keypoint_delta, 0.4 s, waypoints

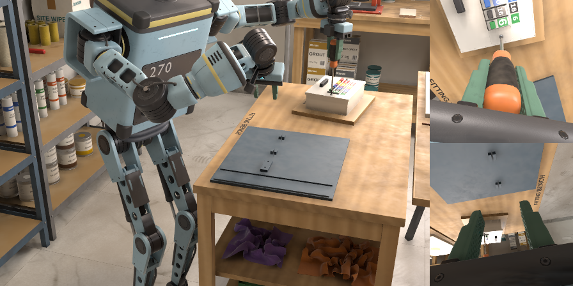R 143 576 1557, 14 83 54, -97 0 25, 44. L 423 590 1990, 1 100 0, 58 -1 -82, 29. Base. Camera 1678, 0 43 90, 100 1 0

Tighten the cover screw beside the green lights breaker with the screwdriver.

R500500500499500500499500500 L500504499491500535509500466 B500500500
